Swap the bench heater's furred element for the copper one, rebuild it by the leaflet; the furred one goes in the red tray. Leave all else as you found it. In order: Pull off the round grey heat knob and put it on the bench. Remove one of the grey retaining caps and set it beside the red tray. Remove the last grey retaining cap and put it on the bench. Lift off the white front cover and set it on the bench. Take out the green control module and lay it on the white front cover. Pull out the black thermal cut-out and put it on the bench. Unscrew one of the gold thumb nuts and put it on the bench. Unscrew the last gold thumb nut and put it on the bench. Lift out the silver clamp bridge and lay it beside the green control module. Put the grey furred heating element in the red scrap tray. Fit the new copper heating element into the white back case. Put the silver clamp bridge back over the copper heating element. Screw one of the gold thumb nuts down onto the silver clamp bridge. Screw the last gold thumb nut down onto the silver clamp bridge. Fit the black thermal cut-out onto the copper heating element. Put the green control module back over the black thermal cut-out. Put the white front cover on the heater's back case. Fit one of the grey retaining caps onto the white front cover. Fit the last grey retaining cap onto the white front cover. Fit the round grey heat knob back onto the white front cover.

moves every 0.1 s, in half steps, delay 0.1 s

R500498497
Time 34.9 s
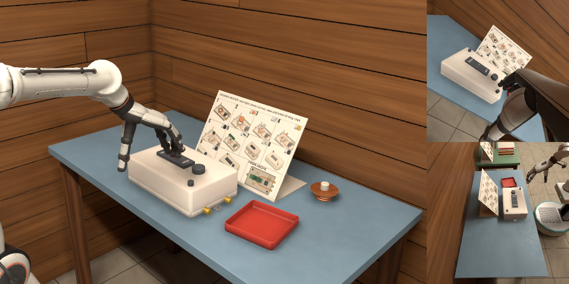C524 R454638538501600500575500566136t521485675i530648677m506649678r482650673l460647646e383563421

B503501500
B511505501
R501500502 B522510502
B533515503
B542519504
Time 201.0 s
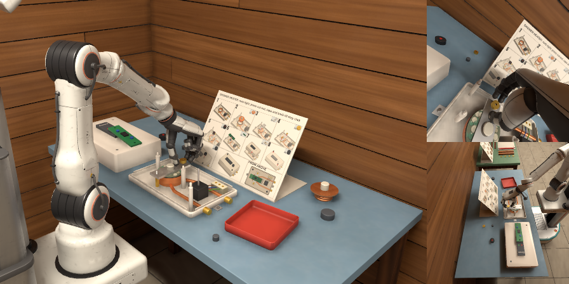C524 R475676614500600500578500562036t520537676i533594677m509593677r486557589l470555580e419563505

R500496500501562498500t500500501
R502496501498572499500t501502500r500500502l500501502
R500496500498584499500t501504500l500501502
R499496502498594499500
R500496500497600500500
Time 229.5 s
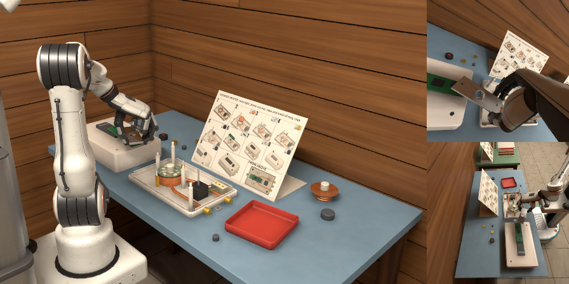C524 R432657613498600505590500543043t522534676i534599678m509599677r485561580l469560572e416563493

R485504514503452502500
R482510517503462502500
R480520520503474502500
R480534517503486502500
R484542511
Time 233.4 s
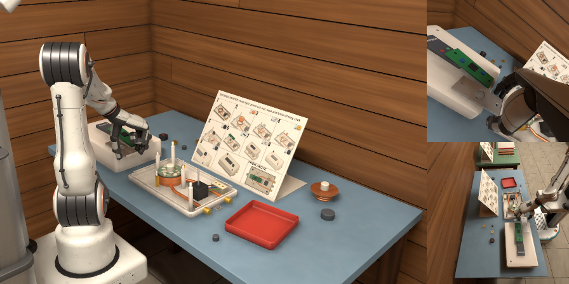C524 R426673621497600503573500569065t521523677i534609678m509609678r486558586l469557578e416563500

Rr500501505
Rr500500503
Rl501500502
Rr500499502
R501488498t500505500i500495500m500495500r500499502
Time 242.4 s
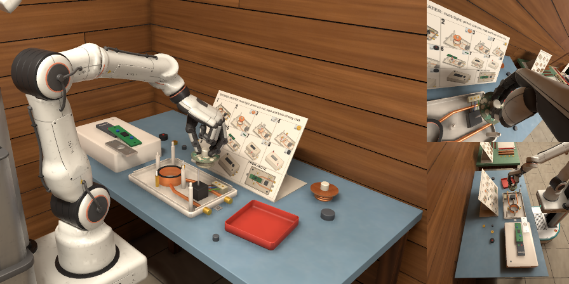C524 R500648569498600500600502498017t522547676i534586678m509586678r485561579l469559572e406564484

R590502410501502496500
R589510412
R588526414
R583544420
R576560427
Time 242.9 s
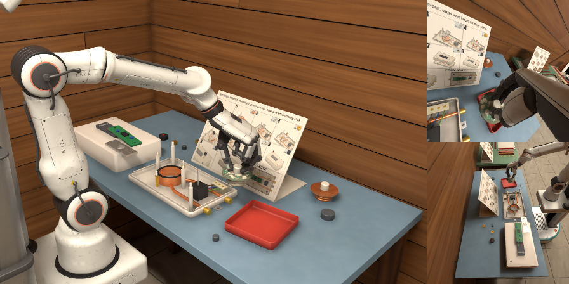C524 R525654545498600501600502498017t522547676i534586678m509586678r485561579l469559572e406563491

R563562437
R550560447
R536550462
R524542475
R512530487
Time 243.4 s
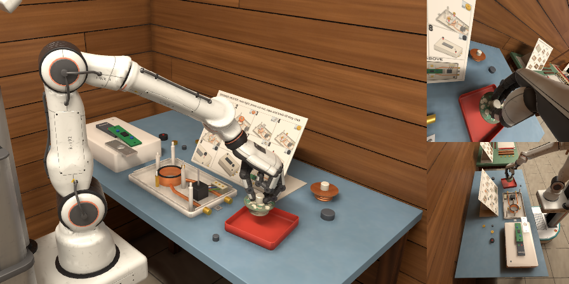C524 R538669533499600500600501498017t522547676i534586678m509586678r485561579l469559572e416562496

R505516496
R501502498
hold
hold
hold
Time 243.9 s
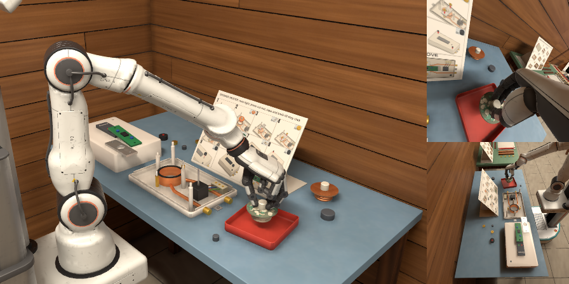C524 R538672532500600500600500498017t522547676i534586678m509586678r485561579l469559572e418562497

hold
R499498502
hold
R497498500
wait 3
R500498500
R500500500
R498504499
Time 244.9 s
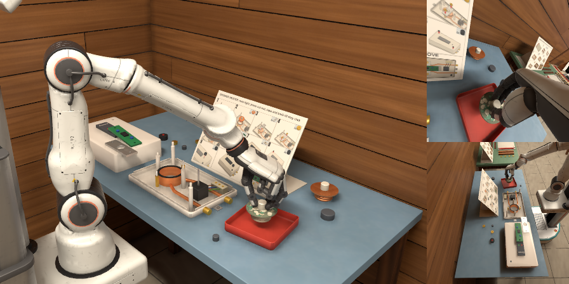C524 R538672533500600500600500497017t522547676i534586678m509586678r485561579l469559572e418563497

R498508499
R498508499
R500508500
R498508499
R498508499
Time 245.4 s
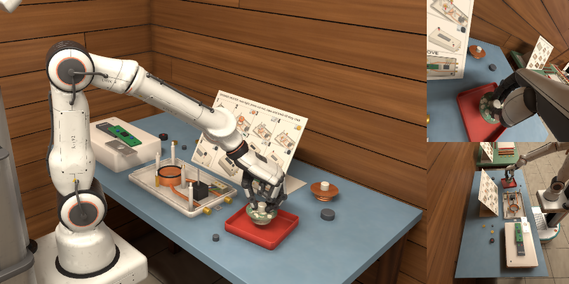C524 R538675533500600500600500498017t522547676i534586678m509586678r485561579l469559572e419563497

R498508499
R498508499
R500508500t503532488i496483494
R500506500
R497506500
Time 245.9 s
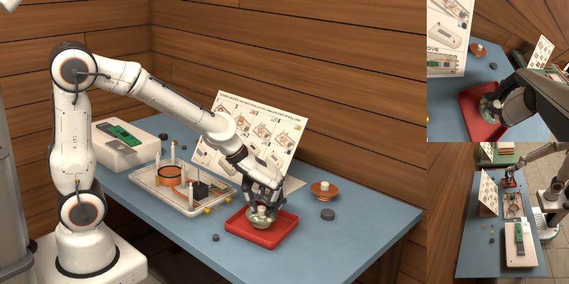C524 R538678533500600500600500498017t522547676i534586678m509586678r485561579l469559572e421563498

R498508499
R498508499
R500508500
R500508500
R498496499
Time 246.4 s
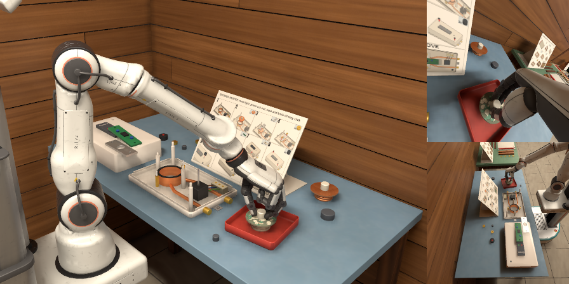C524 R538680533500600500600500498017t522547676i533586678m509585678r485561579l469559572e422563498

hold
hold
hold
hold
hold
R500500500t502524492i498487496m499488495
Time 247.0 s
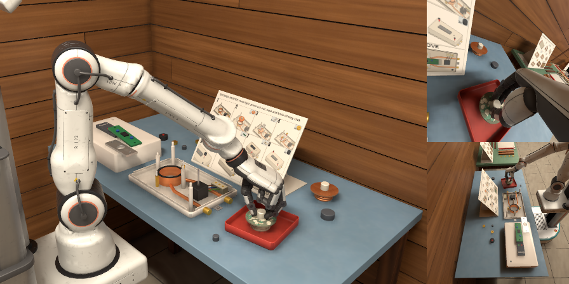C524 R538680533500600500600500498017t522547676i533586678m509586678r485561579l469559572e422563498

Rt501508498i499495499m500496499
R498498499t500499500i500501500m500501500
Rt500499500i500502500
Rt500499500i500502500m500502500
Rt500499500i500502500m500502500
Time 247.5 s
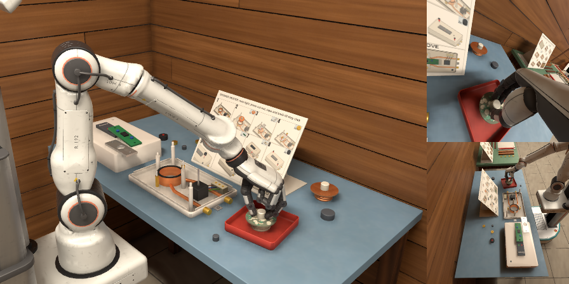C524 R538680532500600500600500498023t522544677i534588678m509588678r485561579l469559572e422563498

Rt500495500i499505500m500506500r500499502l500499502
Rt500489499i499511499m500512499l500500504
Rt500491500i500508500m500509500r500497508l501497507
Rt500495500r500498506l501499504
Rr500499504l501498507
Rr501498505l501499505
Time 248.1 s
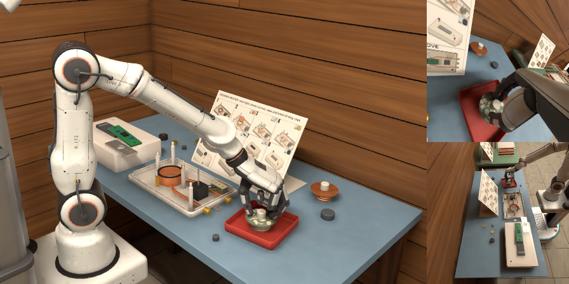C524 R538680532500600500600500498043t522534676i534598678m509599678r486558587l469557579e422563498

R500498500l501498504
R500496500r500499504l501500502
Rr499500503l501500501
R500496500
Rr500501502
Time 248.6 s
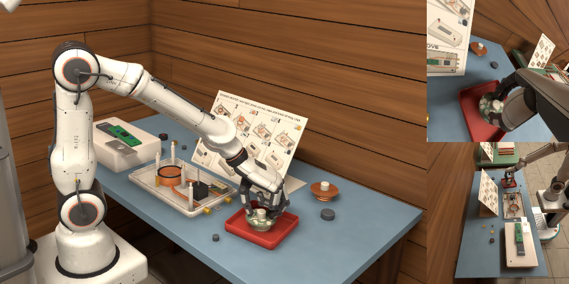C524 R538680533500600500600500497043t522535676i534598678m509599678r486556593l470556584e421563498

hold
hold
R498474499
R503448502500498500500
R529440522500488500500
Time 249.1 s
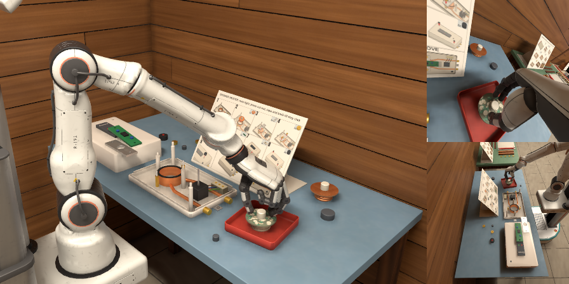C524 R539674533500600500600500498043t522535676i534598678m509599678r486557594l470556584e419563497

R556450545500478500500
R578466562500470500500
R590478570502464501500
R597488574503462500500
R600494576504460498500
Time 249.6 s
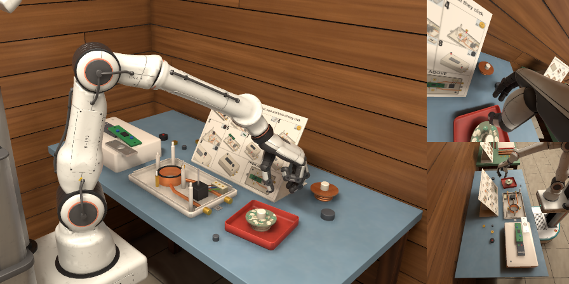C524 R559665550499600499596501527043t522535676i534598678m509599678r486557594l470556584e438566504

R599500575502460497500
R596506572502462497500
R591512572505464496500
R583516566507468498500
R571518556505470496500
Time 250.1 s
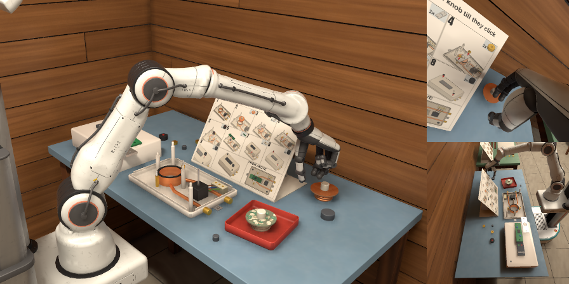C524 R585667570499600498581502559043t522535676i534598678m509599678r486557594l470556584e467581513

R557520543505474496500
R538522529504486498500
R522524517504496498500
R508516509
hold
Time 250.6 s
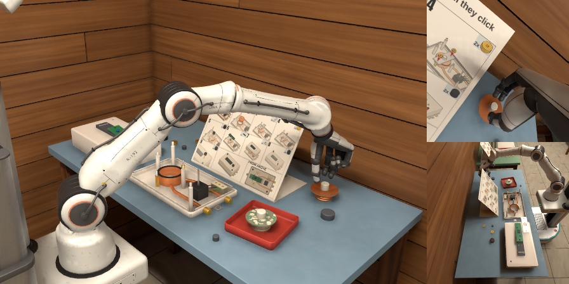C524 R595673578499600500572501569043t522535676i534598678m509599678r486557594l470556584e478592517

hold
hold
hold
R508500499
R517502498
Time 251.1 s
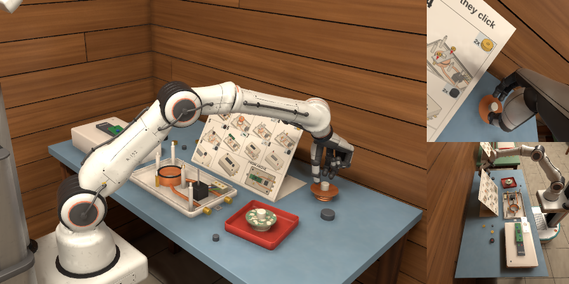C524 R596673578500600500572500569043t522535676i534598678m509599678r486557594l470556584e479592517

R511504498498500499500
hold
hold
hold
hold
hold
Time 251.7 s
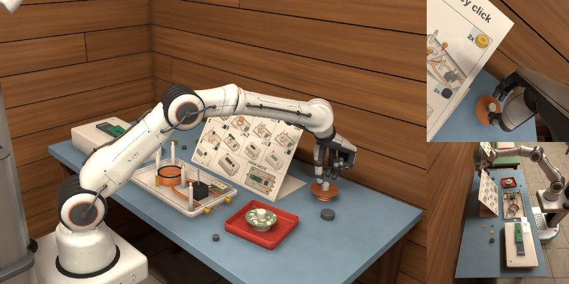C524 R597674577500600500572500569043t522535676i534598678m509599678r486557594l470556584e480594518

R498496499
hold
hold
R496498499
hold
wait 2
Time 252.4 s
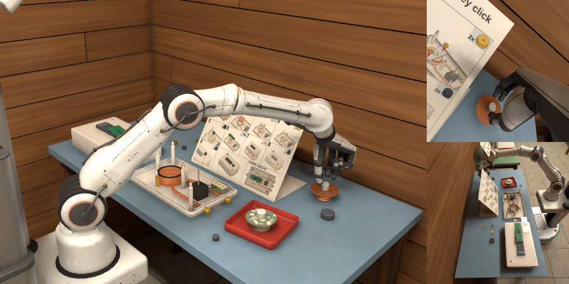C524 R597674577500600500572500569043t522535676i534598678m509599678r486557594l470556584e480593517

R498500499503500500500
R498504499
R498508499
R497508500
R497508500
R497508500
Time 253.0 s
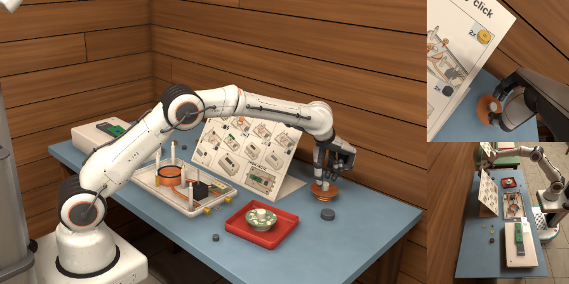C524 R597676578500600501572499569043t522535676i534598678m509599678r486557594l470556584e480594517

R498510499
R498510499
R498508499
R498508499
R498510499
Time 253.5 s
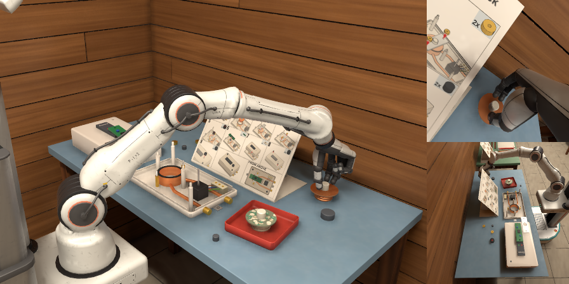C524 R597679578500600501572499569043t522535676i534598678m509599678r486557594l470556584e481594517

R497510500
R497508500
R497508500
R498498499
hold
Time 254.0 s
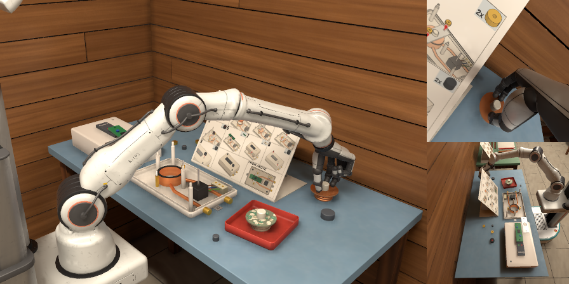C524 R597681578500600501572499569042t522535676i534598678m509599678r486557594l470556584e481595518

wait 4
Ri500498500m500499500
Rt500504500i500494500m500495500
hold
Ri500494500m500495500
Rt500504500i500494500m500495500
Ri500494500m500495500
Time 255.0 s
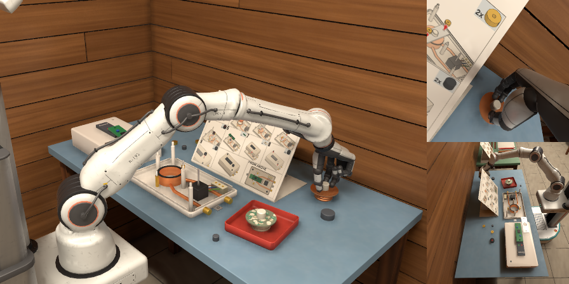C524 R597681578500600501572499569033t522538676i534591678m509593678r486557594l470556584e481595518

Rt499504500i500494500m500495500
Rt499504500i500494500m500495500
Rt500504500i500499500m500495500
Rt500504500m500494499
Rt500503499i499496499m500498499
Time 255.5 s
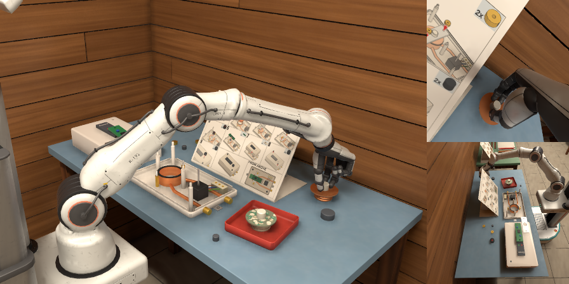C524 R597681578500600501572499569022t521543677i534585679m509586679r486557594l470556584e481595518

Rt501515496i498488497m500493497r500501497l500500498
Rt502525492i497484495m499488494r500500496l500500496
Rt503527491i497484494m499487494r500500496l501500496
Rt503527491r500500496l501501496
Rt503528490i497484494m500487494r500500496l501501496
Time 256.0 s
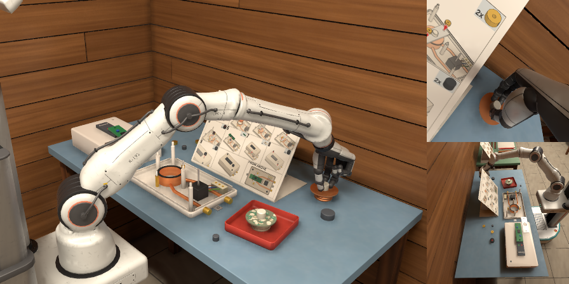C524 R597681578500600501572499569018t521545676i533583678m508584678r486557590l470556581e481595518

Rt503529490i497483494r500500496
Rm499486494r500501496l500501497
Rt503530490r499501496l500501497
Rt504532488i497482493m499485493r499501496l500501497
Rt504533488r499501496l500501497
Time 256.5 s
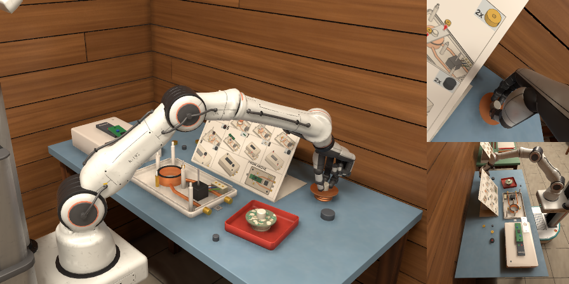C524 R597681578500600501572499569017t521545676i534583678m508584677r486558583l470558575e481595518

Ri496481493
Rt504534488r500502498l500501498
hold
R498494499
R498488499r499502499
R497468500
